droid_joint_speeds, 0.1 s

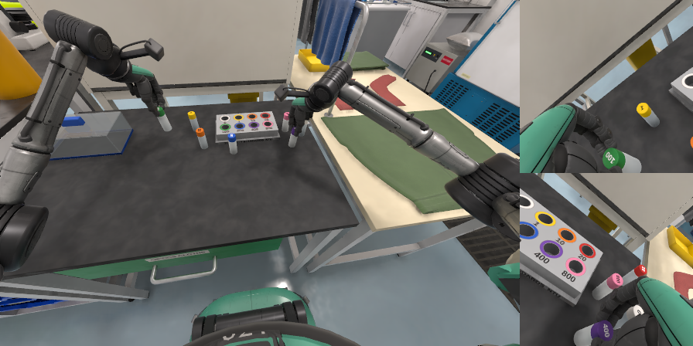R joints 68 47 -55 101 45 -77 45, 602 -199 893, -1 0 -100, 100 0 -1, 17, tips 15 31 124, 23 62 125, 6 63 125, -10 43 56, -22 42 51. L joints 65 30 -30 88 34 -90 25, 650 216 965, 1 0 -100, -100 0 -1, 17, tips 16 -29 124, 23 -62 125, 6 -60 126, -10 -42 56, -22 -41 51. Torso joints 208. Base. Head -8 42. Camera 154 -11 1250, 61 -10 -78, -14 -99 2

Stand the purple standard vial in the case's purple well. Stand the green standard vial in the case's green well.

[0.00, 0.00, 0.00, 0.00, 0.00, 0.00, 0.00, 0.98, 0.000, 0.000, 0.000, 0.000, 0.000, 0.000, 0.000, 0.000, 0.000, 0.000, 0.000, 0.000, 0.000, 0.000, 0.000, 0.20, -0.31, -0.16, -0.15, -0.16, -0.09, 0.16, 0.97, 0.000, 0.000, 0.000, 0.000, 0.000, 0.000, 0.000, 0.000, 0.000, 0.000, 0.000, 0.000, 0.000, 0.000, 0.000, 0.000, 0.000, 0.000, 0.00, 0.00, 0.00]
